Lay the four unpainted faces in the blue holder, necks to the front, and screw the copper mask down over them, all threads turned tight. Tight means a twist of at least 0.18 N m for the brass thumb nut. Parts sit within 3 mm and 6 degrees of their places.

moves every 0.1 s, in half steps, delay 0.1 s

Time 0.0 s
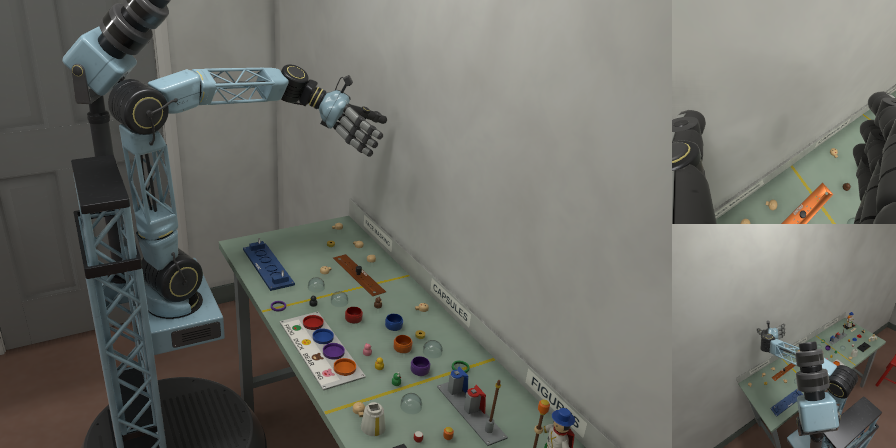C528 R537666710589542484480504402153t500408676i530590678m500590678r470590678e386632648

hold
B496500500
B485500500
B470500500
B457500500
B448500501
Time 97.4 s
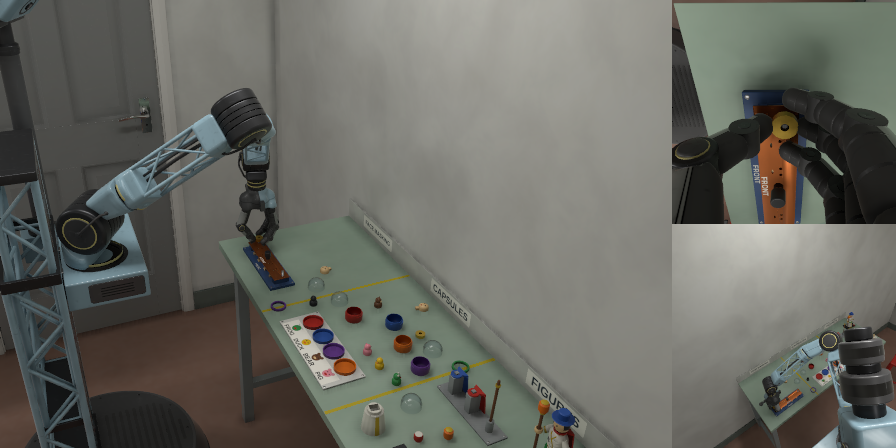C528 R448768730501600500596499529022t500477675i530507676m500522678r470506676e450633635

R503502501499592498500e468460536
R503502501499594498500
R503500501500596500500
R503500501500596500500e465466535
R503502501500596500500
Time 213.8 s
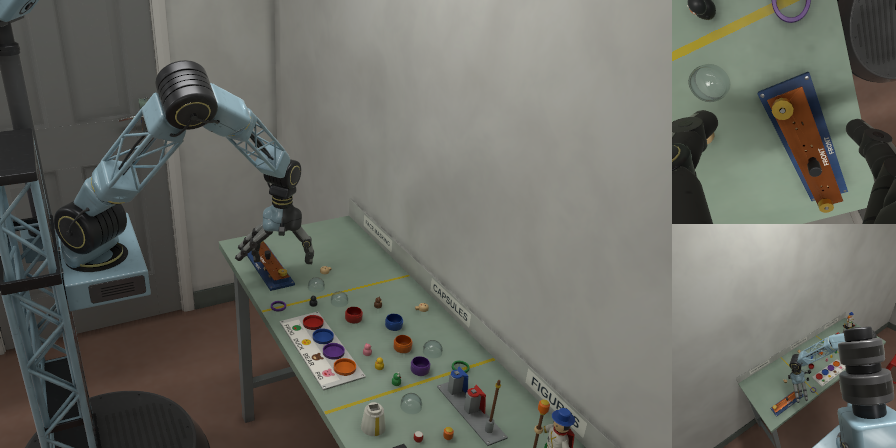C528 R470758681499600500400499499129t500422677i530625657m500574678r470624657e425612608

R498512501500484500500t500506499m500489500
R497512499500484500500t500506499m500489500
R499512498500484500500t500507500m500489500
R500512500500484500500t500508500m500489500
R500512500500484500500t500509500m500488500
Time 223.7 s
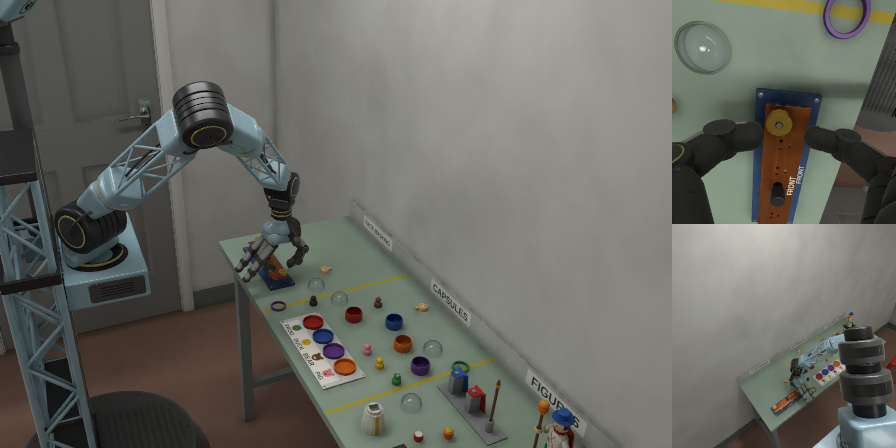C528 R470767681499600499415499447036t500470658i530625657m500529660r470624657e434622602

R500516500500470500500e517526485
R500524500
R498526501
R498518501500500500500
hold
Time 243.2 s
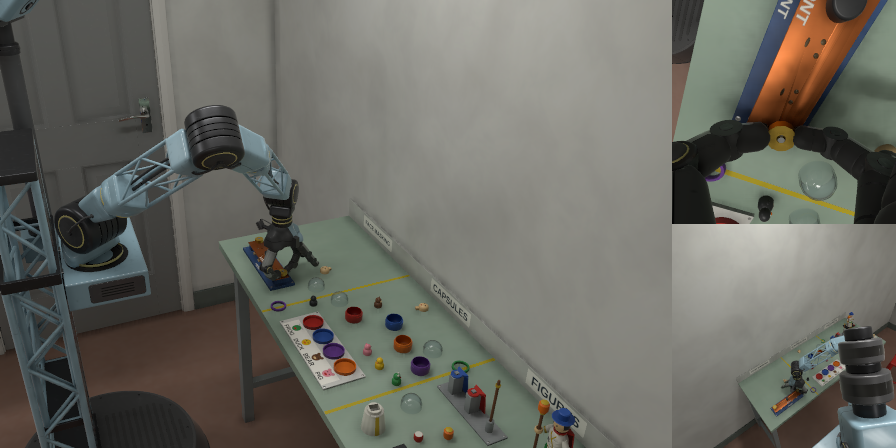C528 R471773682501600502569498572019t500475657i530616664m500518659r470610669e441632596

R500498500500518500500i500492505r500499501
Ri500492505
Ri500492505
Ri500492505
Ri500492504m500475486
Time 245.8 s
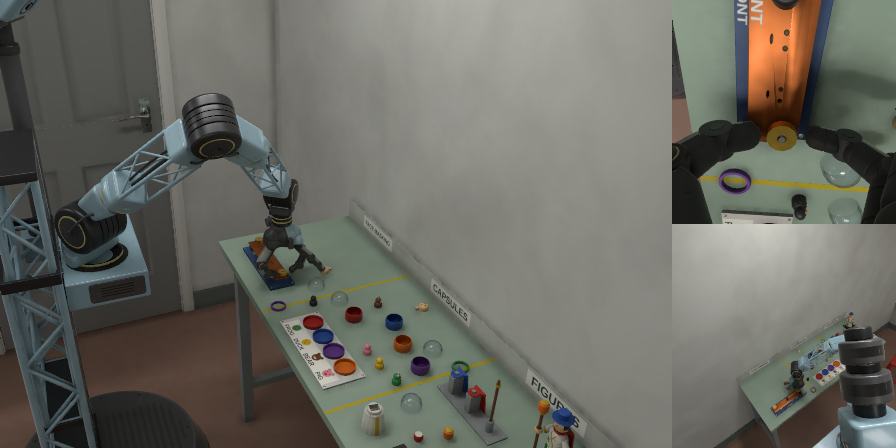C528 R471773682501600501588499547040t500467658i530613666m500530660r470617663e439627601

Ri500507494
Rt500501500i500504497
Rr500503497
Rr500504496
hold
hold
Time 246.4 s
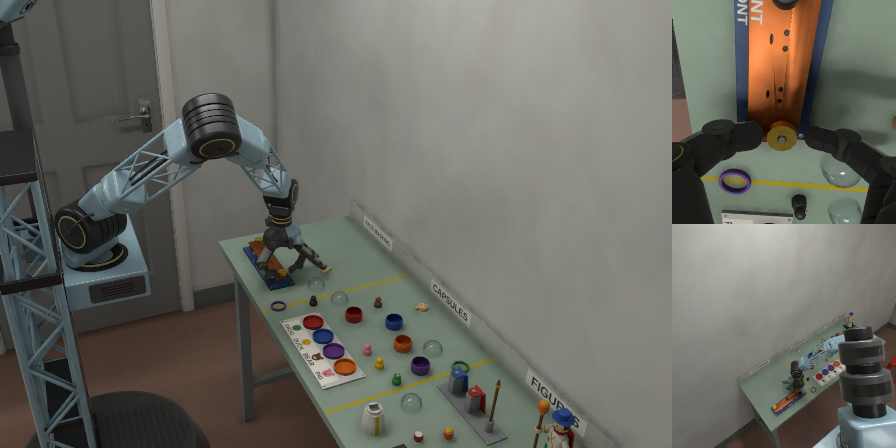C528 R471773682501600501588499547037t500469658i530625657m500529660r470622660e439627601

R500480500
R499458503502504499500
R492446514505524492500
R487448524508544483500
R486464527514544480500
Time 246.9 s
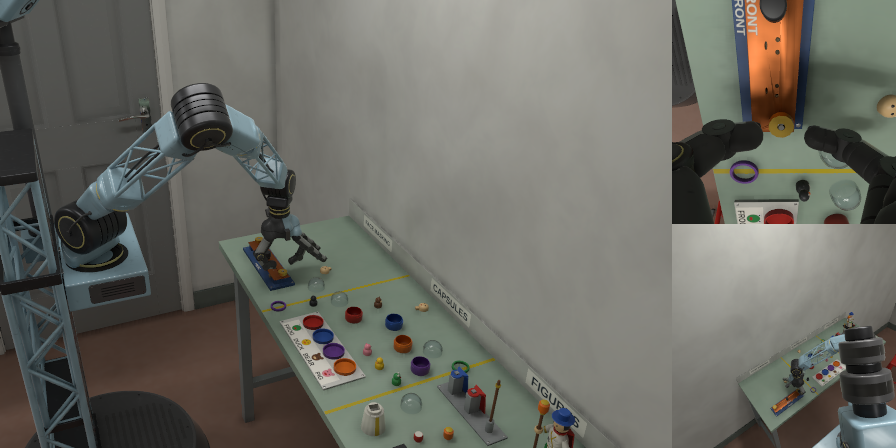C528 R470765684505600503593494536037t500469658i530625657m500529660r470622660e433622601

R492480521515536479500
R498490515515532479500
R495490519515530482500e449448566
R494492520515526486500e458460558
R499494517515524491500e468472548
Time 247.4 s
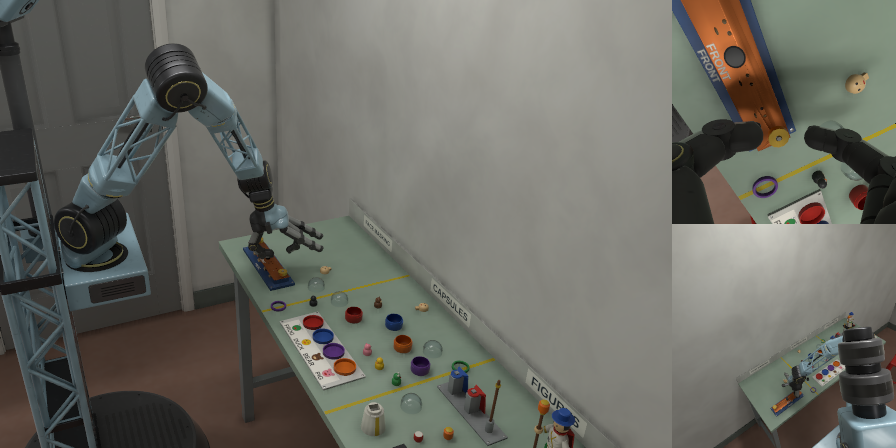C528 R468760690525596511597474502037t500469658i530625657m500529660r470622660e418605616

R500496516514524492500e474478542
R500496516514524492500e480484536
R497496518515524493500e492492517
R494494529521540499500e505502504
R493492542526558508500e511506503
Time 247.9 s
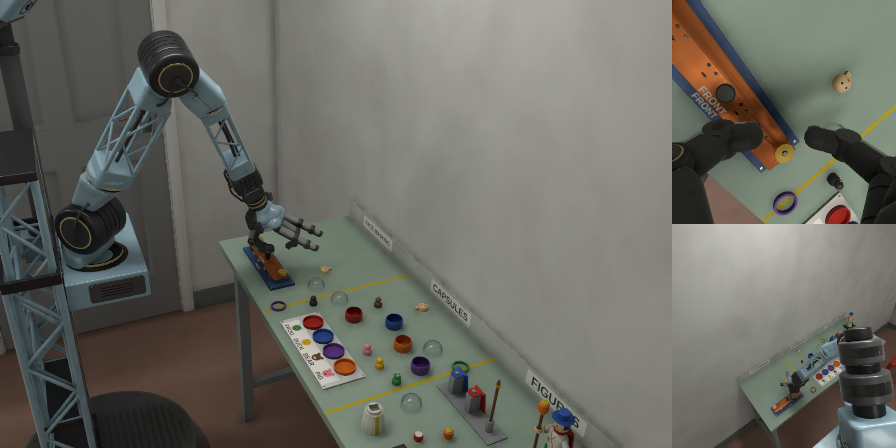C528 R468759695535592517592470476037t500469658i530625657m500529660r470622660e412600626

R485492549530566514500e511506507
R480494548531568516500e511506507
R478496544528566516500e512506509
R477498542528566516500e512506509
R475500539528566516500
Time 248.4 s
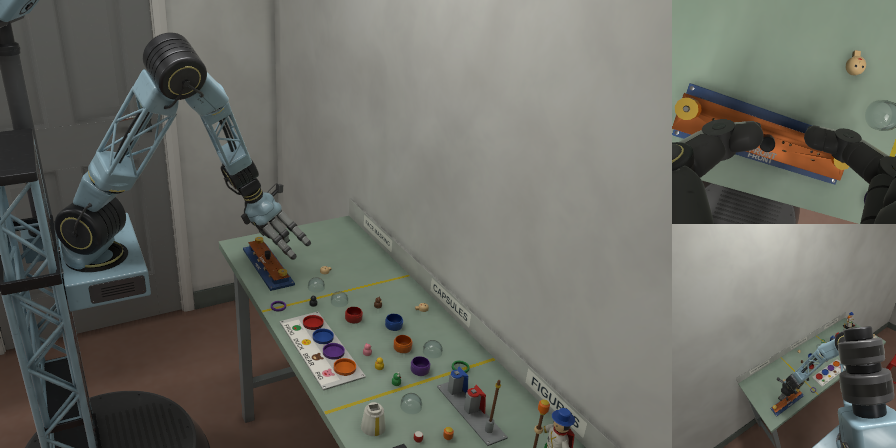C528 R464757708534592520562494421037t500469658i530625657m500529660r470622660e415601628

R474502537528564518500
R474504537528562518500e523516500
R473504536525562518500e529520494
R472506534523562521500e529520501
R470508535517564527500e528518511
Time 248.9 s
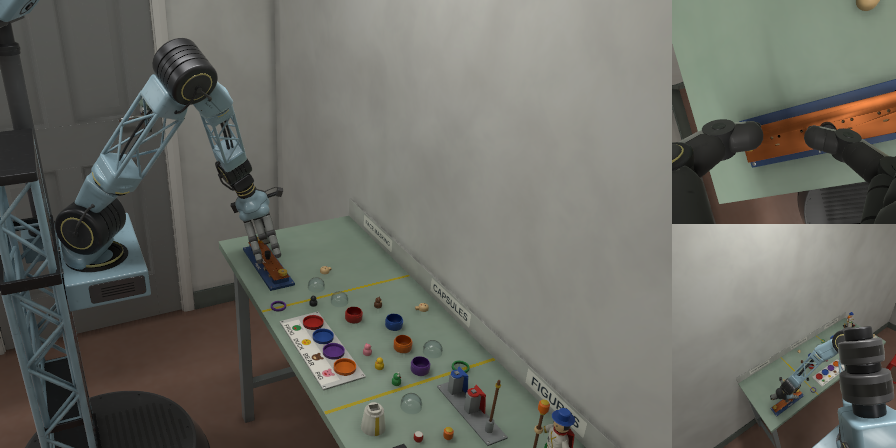C528 R456758718532592523505523403037t500469658i530625657m500529660r470622660e420604629

R474508530507558531500e532524513
R481508523495546531500e544534511
R486508520490538530500
R487512524487540532500
R486518530481548535500
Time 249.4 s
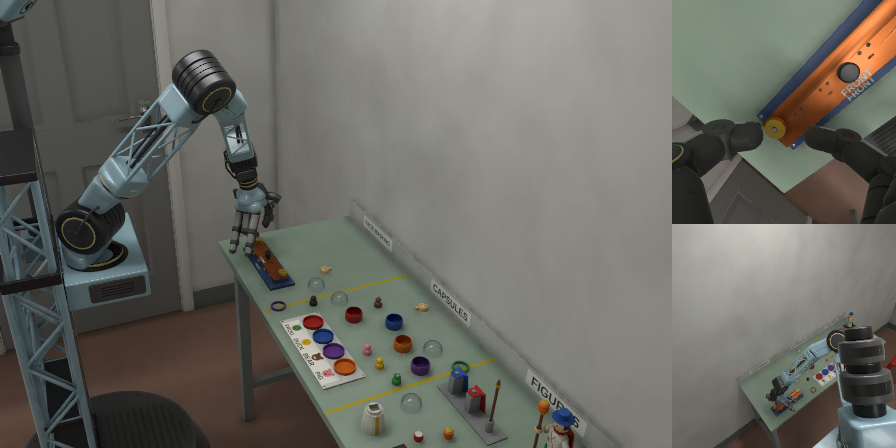C528 R450760724515598511454517413037t500469658i530625657m500529660r470622660e430612632

R485528533481548530500
R490542525487536517500
R494546513494522506500
R498542504498510501500
R498530501
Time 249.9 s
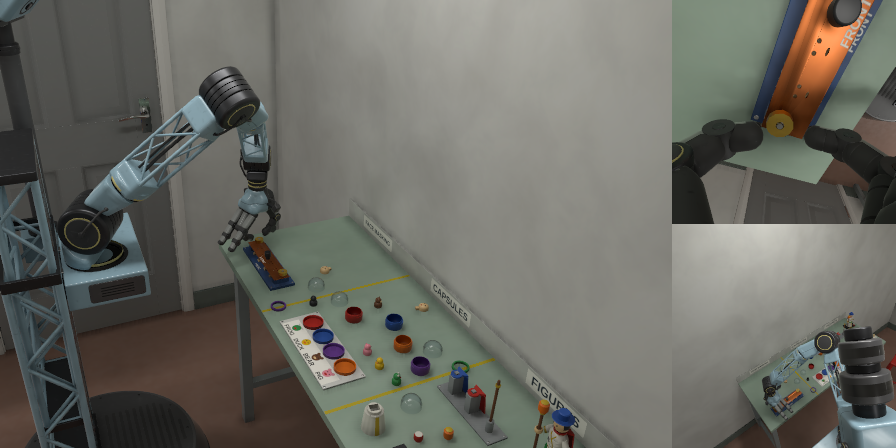C528 R447769730498600498426497433037t500469658i530625657m500529660r470622660e443624644

R500514500
hold
hold
R503500498t500503500m500497500r500503497
R504500495t500502499m500498499
R502502496t500506498i500495504m500490497r500500499
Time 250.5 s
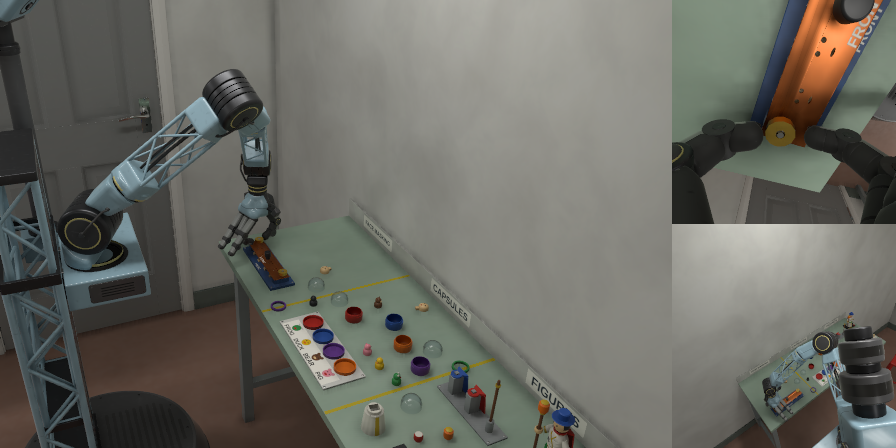C528 R447772730498600498426498433036t500469658i530625657m500529660r470622660e444626645

Rt500502500i500499500m500498500r500504497
R500502500t500502499i500499501m500496499r500503497
R500502500t500505498i500495504m500492497r500501499
Rt500510495i500493505m500484492r500496503
Rt500514494i500492506m500480489r500494505
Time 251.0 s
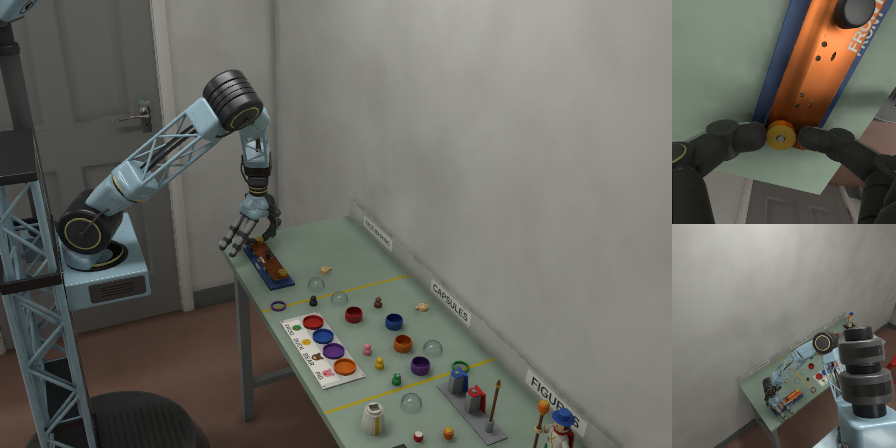C528 R448773730498600498426498433026t500472657i530623659m500522658r470619662e445626645

Rt500513494i500492506r500494504
R499500498500502500500t500517493i500492505m500479489r500496503
R499500498500512500500i500492505r500496502
R499500498500522500500i500492505m500478489r500494503
R499502498500532500500i500492504r500496503
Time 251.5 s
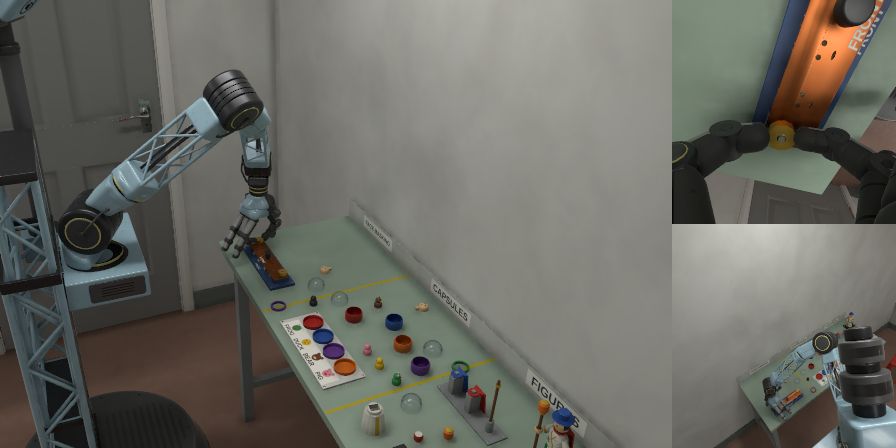C528 R448773730498600498424498435021t500475656i530609668m500519657r470611668e445626646

R497502499499538498500i500493504r500493504
R497502499501538497500i500493504r500493504
R497502499502538499500i500495503r500500499
R499502498500540500500i500495503
R499502498500540500500i500495503m500477487
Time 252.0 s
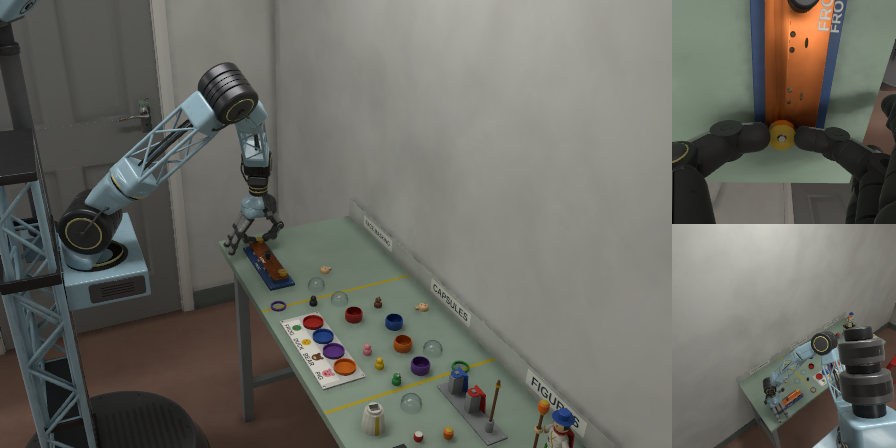C528 R448773730498600499408498462021t500475657i530599674m500519658r470597677e441623649

R497502499500540500500
R498502501500540500500
R498502501501542497500
R498502504501540497500
R500502507500540500500
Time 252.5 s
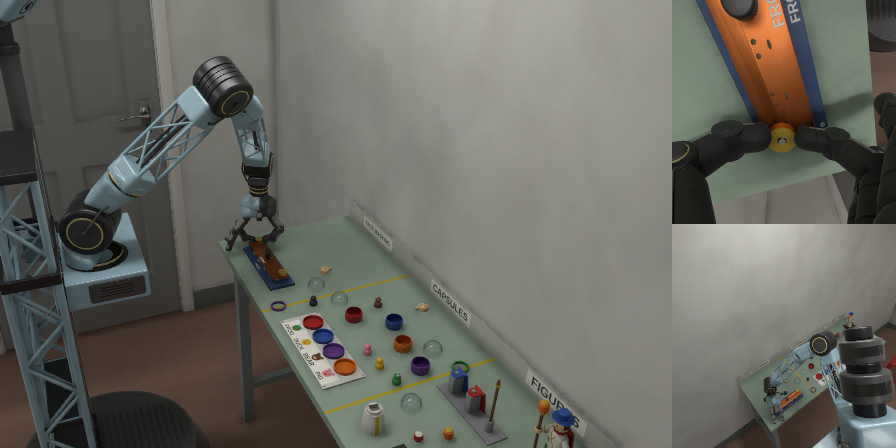C528 R448773729498600500400498497020t500477656i530595677m500519658r470601674e437619652

R501502506500540500500
R501502506499540498500
R502502508499540498500
R502502508502540499500
R501502506502540499500
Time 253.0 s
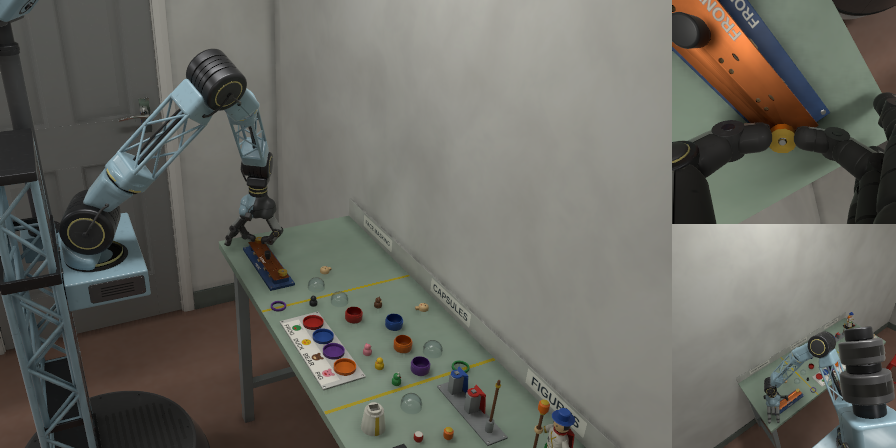C528 R447773730498600500405498532019t500477656i530595677m500519658r470601674e433616656

R501502506499540498500
R503502505499540498500
R503502505500542500500
R503502505500542500500
R506502506499542498500
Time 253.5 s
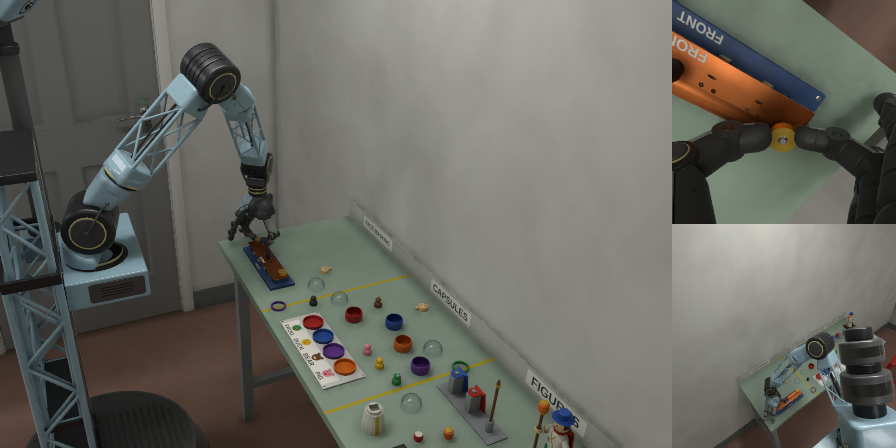C528 R447773730498600501422497562020t500477656i530595677m500520658r470601674e430614659

R507502507499542498500
R510502508499542498500
R511502507499542498500
R514502508499540498500
R516502507499540498500
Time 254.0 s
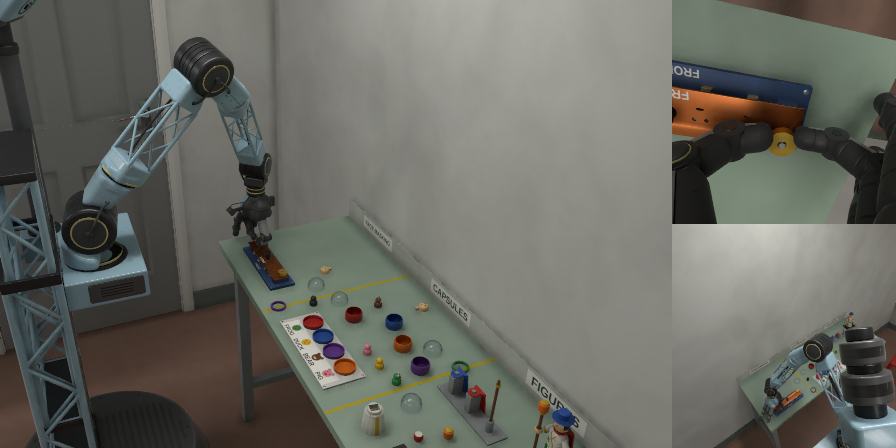C528 R446773730498600501449498586018t500478656i530595677m500519658r470601674e425611664

R519502507502538499500
R519502507502532499500
R520502506499520498500
hold
hold
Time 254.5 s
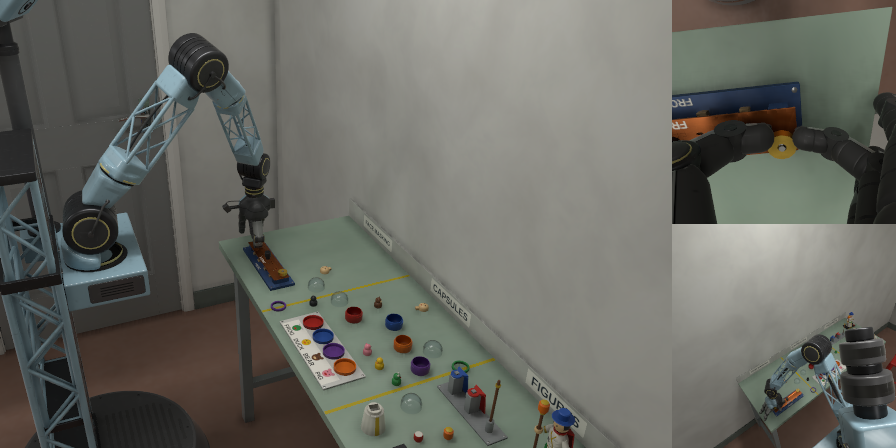C528 R445773730499600502473498596016t500479656i530595677m500518657r470601674e422609667

R524500504500504500500
hold
R524500504500506500500
R524500504500514500500
R524500504500524500500
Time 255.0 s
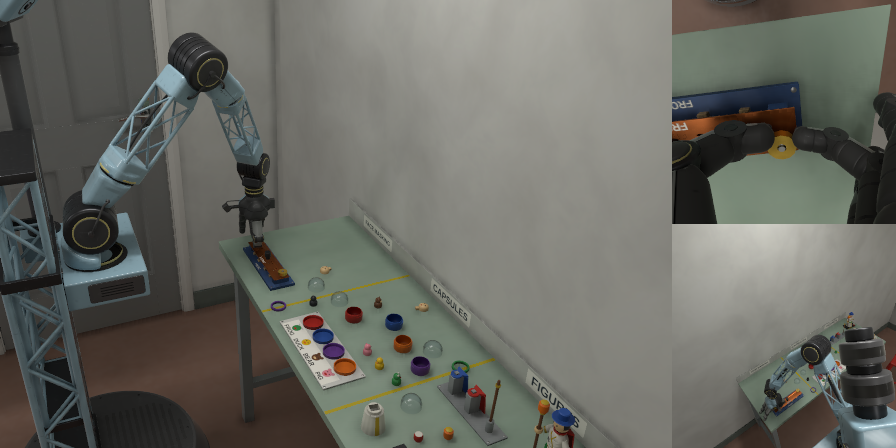C528 R445773730499600502475498597016t500479656i530595677m500518657r470601674e421609667

R525500503500530500500
R527500502499530498500
R529500501499520498500
R529500501500510500500t500510495m500481489
hold
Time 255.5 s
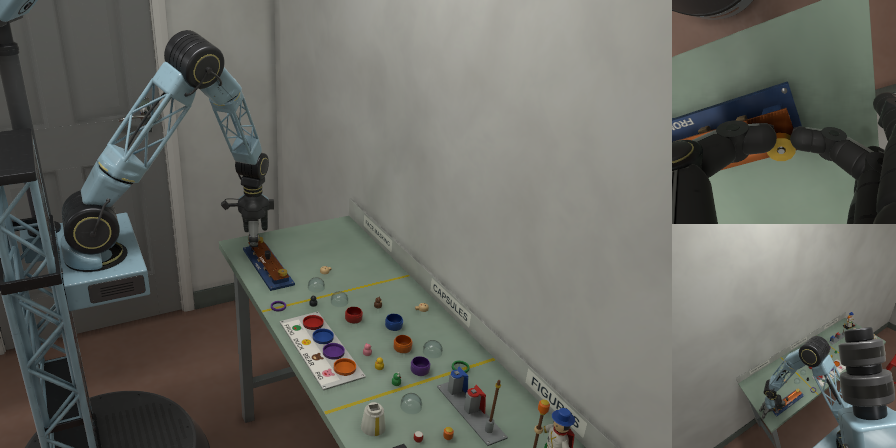C528 R444773731500600502494498600012t500481655i530595677m500516657r470601674e419608671

hold
Rt500505497m500490495r500504498
R529500498t500499500m500499500r500501500
Rm500501500
Rt500499500
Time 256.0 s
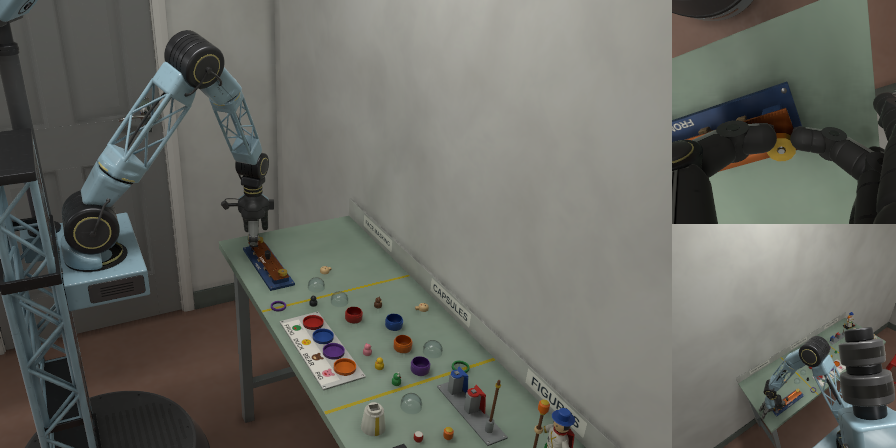C528 R444773731500600502494498600013t500481655i530595677m500516657r470603673e419608670

Rt500499500
Rt500498500i500502499m500501500r500503498
Rt500493501i500507497m500505501r500507496
Rt500488502i500517491m500510502r500513492
Ri500522486m500513503r500518488
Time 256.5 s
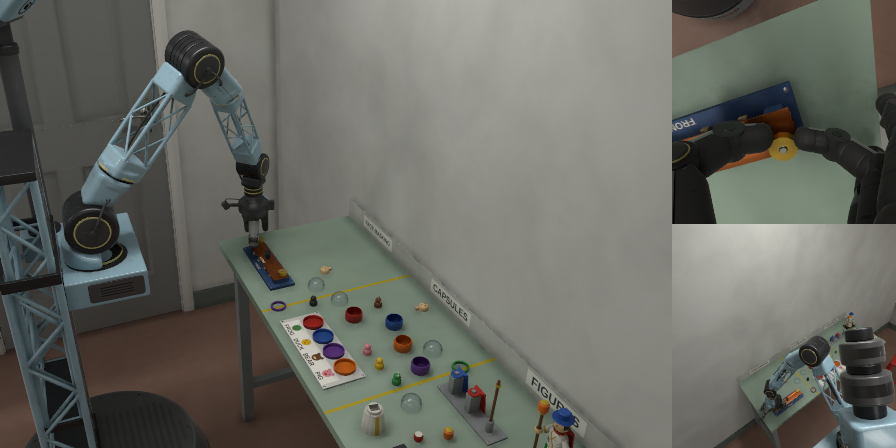C528 R444773730499600502494498600020t500477656i530598675m500519657r470602674e419609670

Rt500494502i500520486m500514504r500512491
Rm500505502r500514489
R497498502t500500501i500509493m500499501r500511491
R498498504r500511491
Ri500503497r500508493
